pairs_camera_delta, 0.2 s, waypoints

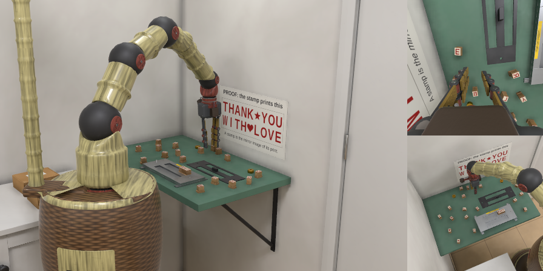R 29 30 2240, 2 96 29, -85 17 -50, 34. Camera 723, 1 -96 -28

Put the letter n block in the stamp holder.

position x=+24 y=-11 z=+43 rotation rx=+1.1 ry=+1.0 rz=-0.5
